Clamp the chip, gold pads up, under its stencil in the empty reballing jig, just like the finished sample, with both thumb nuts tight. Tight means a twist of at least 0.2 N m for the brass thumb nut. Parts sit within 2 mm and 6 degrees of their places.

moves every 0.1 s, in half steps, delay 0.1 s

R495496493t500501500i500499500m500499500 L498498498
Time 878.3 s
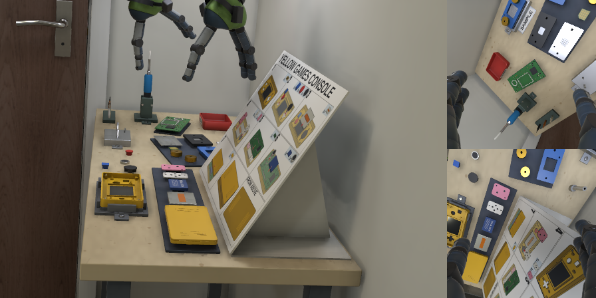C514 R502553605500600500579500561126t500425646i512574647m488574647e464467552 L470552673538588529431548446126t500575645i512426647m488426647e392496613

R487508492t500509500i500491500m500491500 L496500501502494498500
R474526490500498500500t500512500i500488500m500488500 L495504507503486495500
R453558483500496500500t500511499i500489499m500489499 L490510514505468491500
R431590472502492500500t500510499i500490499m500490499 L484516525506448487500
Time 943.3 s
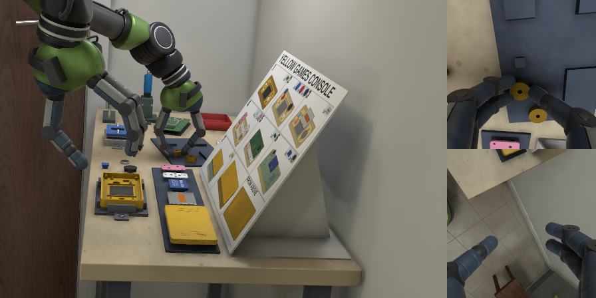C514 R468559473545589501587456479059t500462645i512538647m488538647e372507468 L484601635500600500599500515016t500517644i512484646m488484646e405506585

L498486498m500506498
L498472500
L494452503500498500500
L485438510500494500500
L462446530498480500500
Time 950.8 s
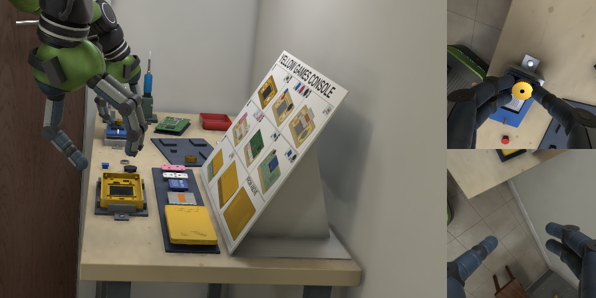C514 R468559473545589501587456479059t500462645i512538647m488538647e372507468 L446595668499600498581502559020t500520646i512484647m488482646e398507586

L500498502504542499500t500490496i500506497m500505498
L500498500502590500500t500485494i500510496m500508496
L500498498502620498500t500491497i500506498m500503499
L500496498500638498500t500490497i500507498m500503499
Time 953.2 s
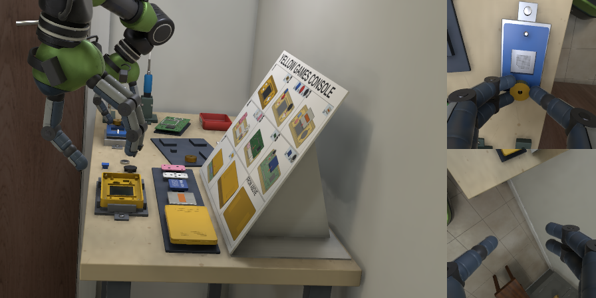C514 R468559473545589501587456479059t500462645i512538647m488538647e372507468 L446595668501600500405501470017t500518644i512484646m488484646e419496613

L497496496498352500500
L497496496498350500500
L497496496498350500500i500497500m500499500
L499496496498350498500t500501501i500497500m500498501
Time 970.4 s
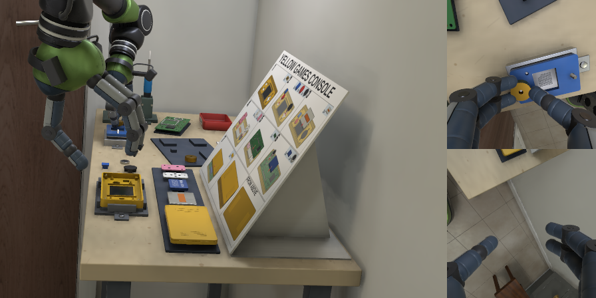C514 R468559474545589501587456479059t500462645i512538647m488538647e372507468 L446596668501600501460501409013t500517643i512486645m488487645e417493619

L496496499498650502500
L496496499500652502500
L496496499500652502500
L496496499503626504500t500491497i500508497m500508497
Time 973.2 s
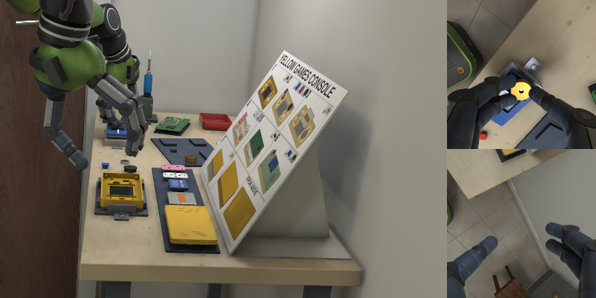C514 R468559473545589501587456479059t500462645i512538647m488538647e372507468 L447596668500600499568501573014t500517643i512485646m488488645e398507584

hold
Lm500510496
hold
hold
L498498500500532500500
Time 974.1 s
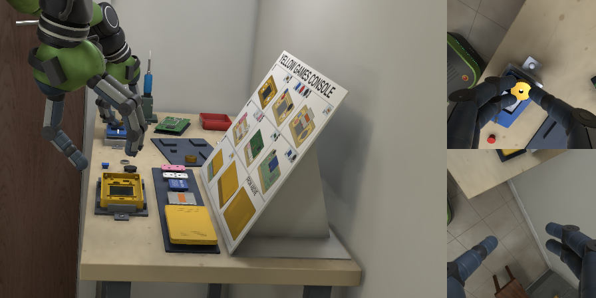C514 R468559473545589501587456479059t500462645i512538647m488538647e372507468 L447596668498600499587502549013t500517644i512486646m488488645e399506588

L500498498501646496500
L500496498499650496500
L500496498497652496500
L498498498497652496500
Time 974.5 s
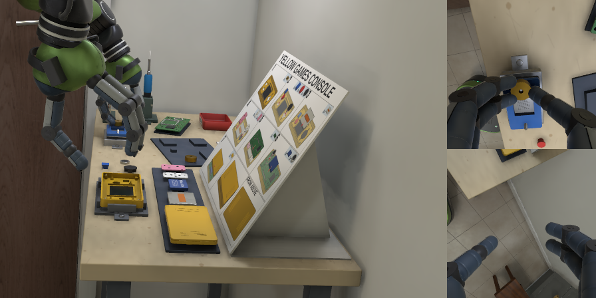C514 R468559473545589501587456479059t500462645i512538647m488538647e372507468 L446596668498600501597502475013t500517643i512486646m488488644e402504600

L498498498498652498500
L498496498496652499500
L498496498496652499500
L497496496496652501500
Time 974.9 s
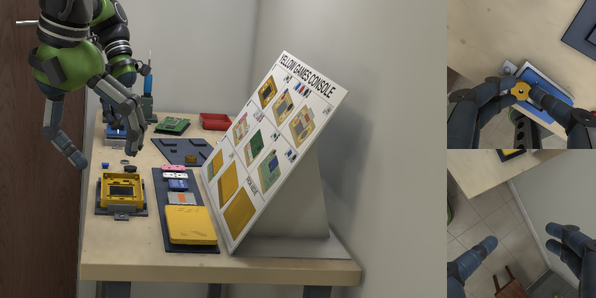C514 R468559473545589501587456479059t500462645i512538647m488538647e372507468 L446596668499600502549502413013t500517643i512486646m488488644e409498614

L497496496496652501500
L497496496496654501500
L497496496496654501500
L497496496496654503500
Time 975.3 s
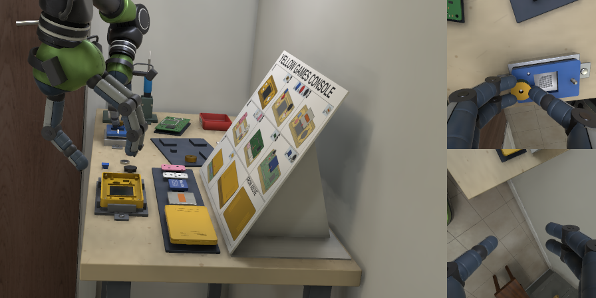C514 R468559473545589501587456479059t500462645i512538647m488538647e372507468 L446596668501600501470501405013t500517643i512486646m488488644e417493620

L495496497498652502500
L496498499498652502500
L496498499498652502500
L495496497499626504500t500490497i500508497m500506498
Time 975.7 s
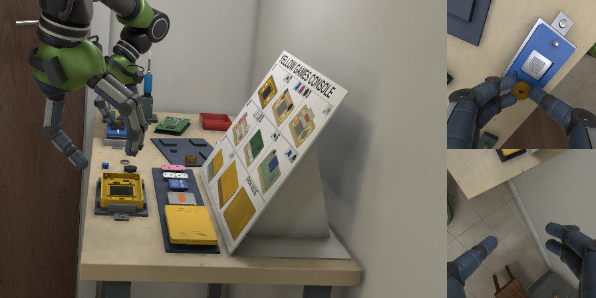C514 R468559473545589501587456479059t500462645i512538647m488538647e372507468 L446596668501600500410501457013t500517643i512486646m488488644e419496613

L495496497501544504500t500498499i500502499m500502499
L497498494500458502500t500501500i500499500m500499500
L497498494500394500500t500503500i500498500m500498500
L497498494498374500500i500498500
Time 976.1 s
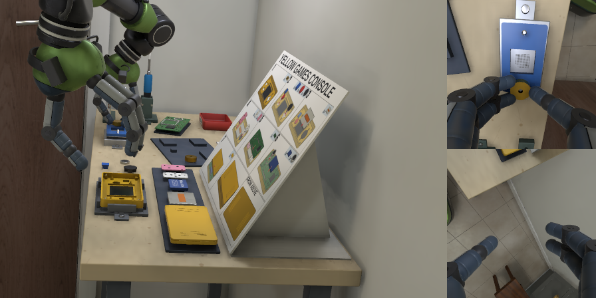C514 R468559473545589501587456479059t500462645i512538647m488538647e372507468 L446596668501600500403501476017t500519644i512484646m488486645e419496612

L495498497498392502500t500501500
L495496497498416502500
L497496496498436500500i500498500m500501499
L497496496498446500500t500498500
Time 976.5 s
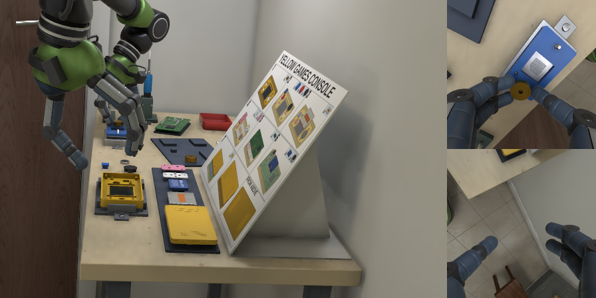C514 R468559474545589501587456479059t500462645i512538647m488538647e372507468 L446596668500600500431500427020t500520644i512483646m488483645e419493619

L498498498500448500500m500502499
L498498498500442500500
L500498498500414498500
L500498498500386498500m500502499
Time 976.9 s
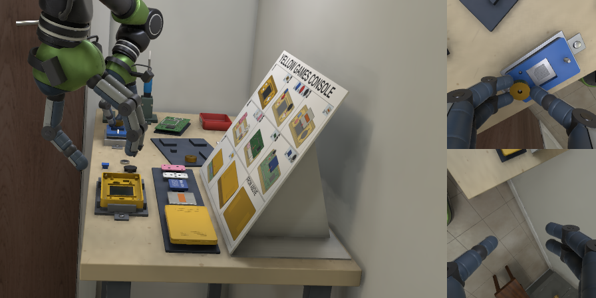C514 R468559473545589501587456479059t500462645i512538647m488538647e372507468 L446596668499600500456500410019t500519644i512481646m488484645e418493620

L500498498500366498500i500501500
L500498498500356500500m500503499
L499498496500352500500
L500496498500350498500t500499499
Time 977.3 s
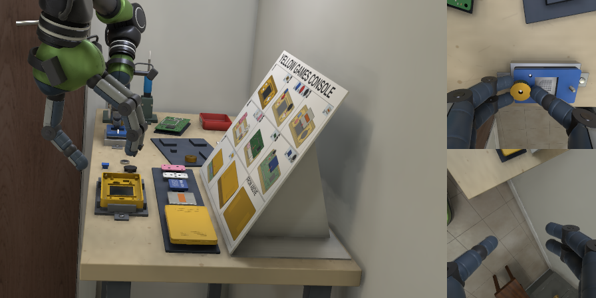C514 R468559473545589501587456479059t500462645i512538647m488538647e372507468 L446596668499600501525501403019t500519644i512482646m488484644e410497615

L500496498500350498500t500499499
L500496498500350498500
L503496504502350498500m500501500
L506496513504348497500t500497499m500499500
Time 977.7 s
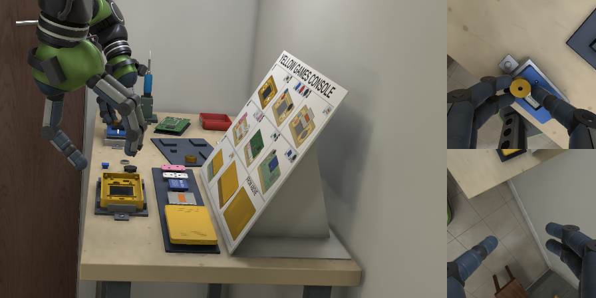C514 R468559473545589501587456479059t500462645i512538647m488538647e372507468 L445596666498600499587501451021t500520644i512479647m488486644e403503601

L504500512502348498500t500499500i500502499m500496501
L501502504502352498500t500504502i500504500m500500502
L498498500504364499500t500505502m500496502
L498498498504378499500i500503501
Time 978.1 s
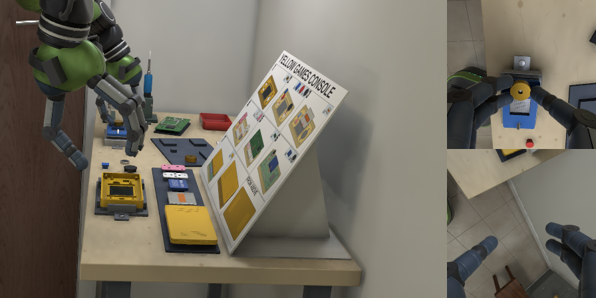C514 R468559474545589501587456479059t500462645i512538647m488538647e372507468 L447596668499600498595502530020t500520644i512483646m488483646e399506589

L498498498504416499500t500499500i500501500m500501500
L500500500504482497500t500490497i500505498m500508498
L502500500502542498500t500483494i500510496m500513496
L500500500502590500500t500483493i500512495m500513495
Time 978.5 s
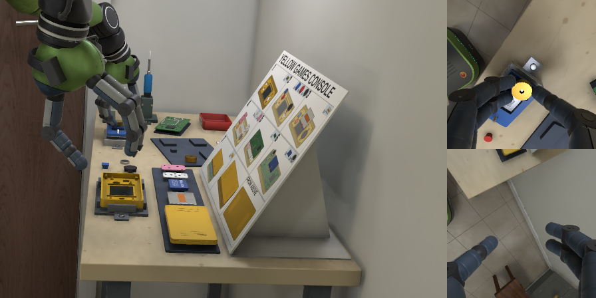C514 R468559473545589501587456479059t500462645i512538647m488538647e372507468 L446595668500600499577501563017t500519644i512485646m488485646e398507586

L500498498500620500500t500484494i500513495m500512496
L500498498500638498500
L500498498499648496500
L497498496499650496500
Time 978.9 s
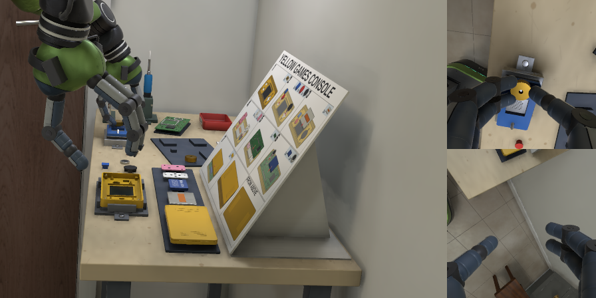C514 R468559473545589501587456479059t500462645i512538647m488538647e372507468 L446596668498600500600502507014t500517643i512486645m488487645e401505595

L497498496497652496500
L497498496498652498500
L497496496496652499500
L497496496496650501500
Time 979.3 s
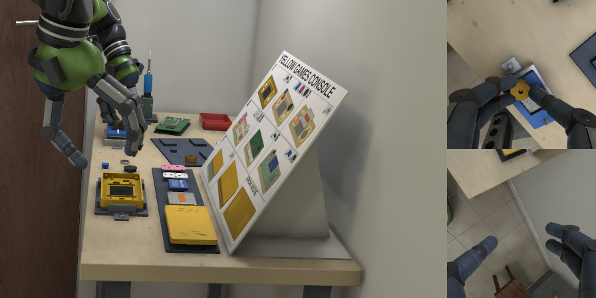C514 R468559473545589501587456479059t500462645i512538647m488538647e372507468 L446596668499600501573501432014t500517643i512486645m488487645e406500609

L497496496496650501500
L495498497496650501500
L495498497498652500500
L495496497498634502500
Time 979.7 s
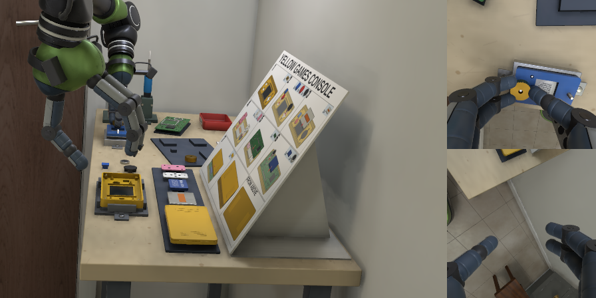C514 R468559473545589501587456479059t500462645i512538647m488538647e372507468 L446596668501600501502501400014t500517644i512486646m488487645e414494619

L500498498500476500500
Li500517493
hold
hold
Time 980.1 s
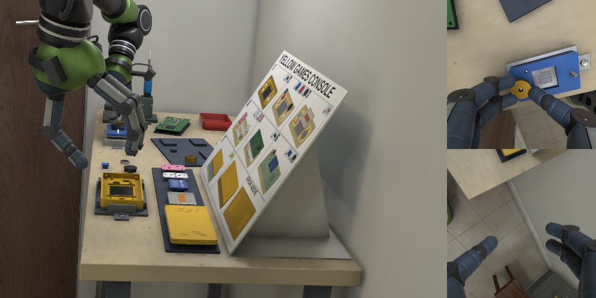C514 R468559474545589501587456479059t500462645i512538647m488538647e372507468 L446596668501600501492501400013t500517643i512484646m488489645e414495618

hold
L504496499t500490497i500512496m500506498
L506492499t500497499i500504499m500502499
L506492497t500501500i500499500m500499500
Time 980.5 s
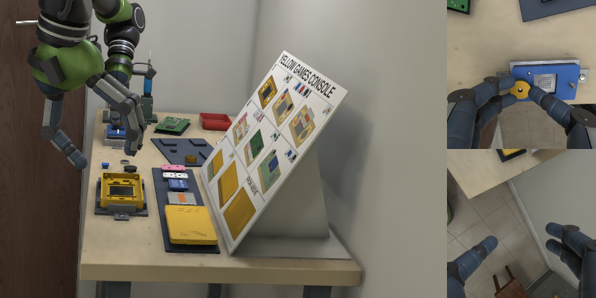C514 R468559474545589501587456479059t500462645i512538647m488538647e372507468 L446596668501600501502501400014t500517644i512484646m488488646e413495618

Lt500502500i500498500m500499500
Lt500503500i500497500m500499500
hold
Lt500500499m500500499
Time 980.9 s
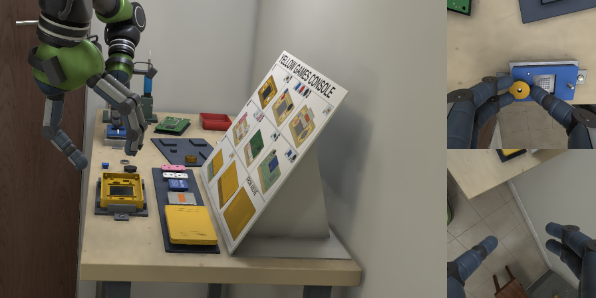C514 R468559473545589501587456479059t500462645i512538647m488538647e372507468 L446595667501600501502501400020t500520644i512481646m488484646e413495617

Lt500498500
Lt500499502i500503501m500501500
L500498498500496500500t500499502i500504500m500500501
L498498498t500498501i500505500m500500501
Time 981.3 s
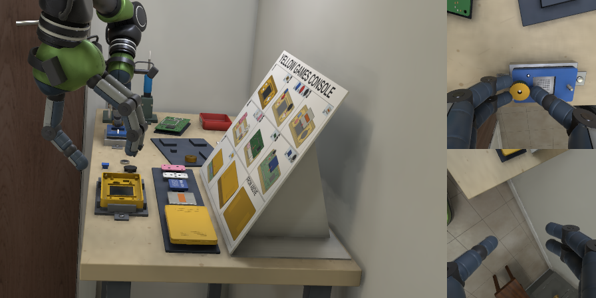C514 R468559473545589501587456479059t500462645i512538647m488538647e372507468 L447595668501600501502501400021t500519645i512482647m488481647e413495617

L498498498500506500500t500495500i500504500m500501500
L496498499500522500500t500497499i500502499m500505498
L496498499500534502500t500488495i500509496m500513495
L496498499500542502500t500479489i500517492m500520492
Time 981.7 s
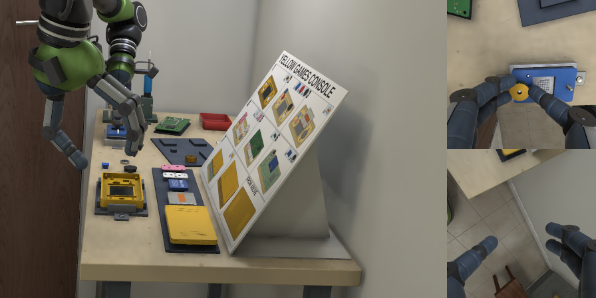C514 R468559473545589501587456479059t500462645i512538647m488538647e372507468 L447595667501600501497501400016t500517645i512485647m488482647e414495618

L496498499500544502500t500474486i500521490m500523490
L496498501502544500500t500474485i500520491m500525489
L494498501502546500500t500474485i500516492m500527487
L494502501502546500500i500516492m500525489
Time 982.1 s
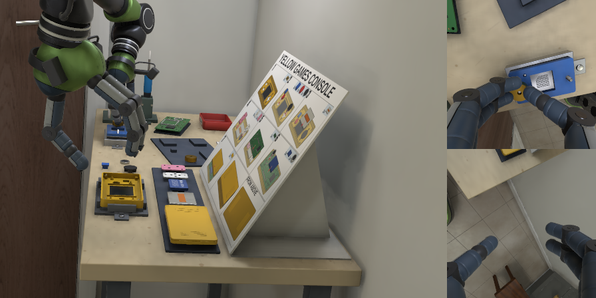C514 R468559473545589501587456479059t500462645i512538647m488538647e372507468 L447594667501600501474501403005t500510641i512492644m488484646e416494619

L494502501500546502500
L494502501500546502500
L494502501500546502500
L492504503502546502500
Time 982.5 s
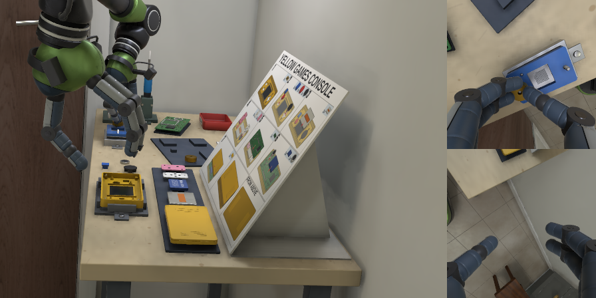C514 R468559473545589501587456479059t500462645i512538647m488538647e372507468 L447594667501600501452501412004t500510642i512493644m488485646e418494618

L492504503502546502500
L492504503502546500500
L494504503502548500500
L495504505500548500500
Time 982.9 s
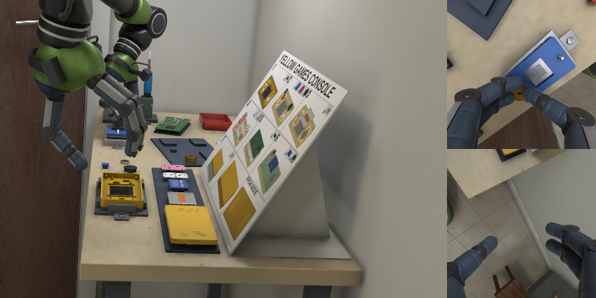C514 R468559473545589501587456479059t500462645i512538647m488538647e372507468 L447594667501600501433501426004t500510642i512493644m488485646e419494617

L495504505500548502500
L495504505502548502500
L495504505502548502500
L495504507502548500500
